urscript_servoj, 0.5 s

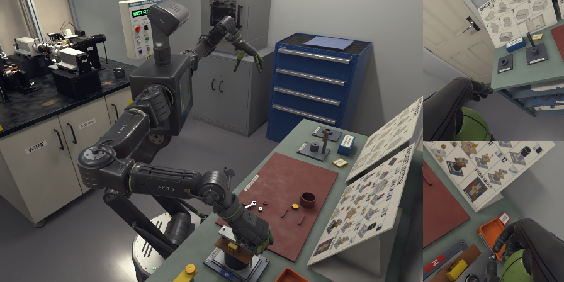R joints 105 101 -109 101 81 -50 9, 397 -551 111, -1 0 -100, 99 -11 -1, 6, tips 18 32 106, 18 62 108, 6 43 74, -10 40 66, -21 39 60. L joints 81 82 -38 136 90 -98 52, 332 302 306, 0 0 -100, -100 0 0, 96, tips 15 12 123, 21 -106 124, 4 -106 125, -13 -107 122, -28 -104 102. Torso joints 436. Base. Camera 376 -1083 775, -13 84 -53, 99 15 -1
servoj([1.8362, 1.7649, -1.9051, 1.7593, 1.4113, -0.8767, 0.1523]) # right
rq_move(240) # right
set_thumb([0.018, 0.032, 0.106]) # right
set_index([0.018, 0.062, 0.108]) # right
set_middle([0.006, 0.043, 0.074]) # right
set_ring([-0.010, 0.040, 0.066]) # right
set_little([-0.021, 0.039, 0.060]) # right
servoj([1.4127, 1.4384, -0.6708, 2.3822, 1.5792, -1.7109, 0.9007]) # left
rq_move(0) # left
set_thumb([0.015, 0.012, 0.123]) # left
set_index([0.021, -0.106, 0.124]) # left
set_middle([0.004, -0.106, 0.125]) # left
set_ring([-0.013, -0.107, 0.122]) # left
set_little([-0.028, -0.104, 0.102]) # left
set_torso([0.436])
set_base([0.000, 0.000, 0.0000])

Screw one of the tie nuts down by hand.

servoj([1.8257, 1.5821, -1.9434, 1.3315, 2.1717, -1.1355, -1.1426]) # right
rq_move(239) # right
set_middle([0.006, 0.044, 0.074]) # right
